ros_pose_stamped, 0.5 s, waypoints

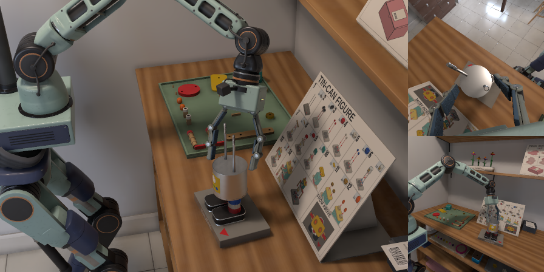R 479 -376 171, -26 -34 -90, -80 59 1, 97. Base. Camera 222 -1551 1012, 14 83 -54, 98 -18 -4
pose: {position: {x: 0.4794, y: -0.3759, z: 0.1713}, orientation: {x: 0.440, y: -0.871, z: 0.096, w: 0.197}}
gripper: {position: 0.0968}
base: {forward: 0.0000, left: 0.0000, turn_left: 0.000}

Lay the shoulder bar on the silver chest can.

pose: {position: {x: 0.4859, y: -0.3061, z: 0.2080}, orientation: {x: 0.384, y: -0.904, z: 0.071, w: 0.174}}
gripper: {position: 0.0664}
base: {forward: -0.0001, left: 0.0001, turn_left: 0.000}
